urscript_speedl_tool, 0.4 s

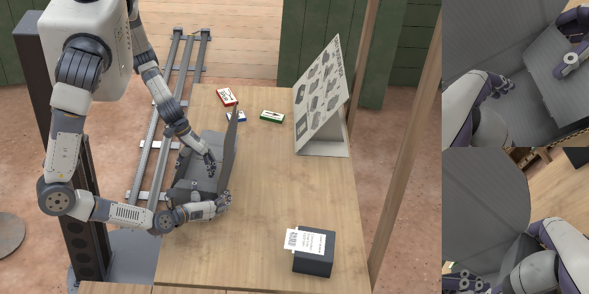R -28 1269 1234, 24 18 95, 96 8 -26, 96, tips 33 -12 122, 21 98 126, 4 106 125, -13 107 122, -28 105 102. L -87 1276 1335, -15 97 -19, -98 -12 17, 96, tips 12 9 122, 21 -106 124, 4 -108 125, -12 -107 122, -28 -104 102. Base. Camera 2134, 0 66 75, 100 0 0

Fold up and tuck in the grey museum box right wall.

speedl(in_tool([0.000, 0.000, 0.000, 0.00, 0.00, 0.00]), a=5) # right
rq_move(32) # right
set_thumb([0.000, 0.000, 0.000]) # right
set_index([0.000, 0.000, 0.000]) # right
set_middle([0.000, 0.000, 0.000]) # right
set_ring([0.000, 0.000, 0.000]) # right
set_little([0.000, 0.000, 0.000]) # right
speedl(in_tool([0.037, -0.003, -0.018, 0.37, 0.28, 0.12]), a=5) # left
rq_move(0) # left
set_thumb([0.005, 0.001, -0.001]) # left
set_index([0.000, 0.000, 0.000]) # left
set_middle([0.000, 0.000, 0.000]) # left
set_ring([0.000, 0.000, 0.000]) # left
set_little([0.000, 0.000, 0.000]) # left
set_base([0.000, 0.000, 0.000])
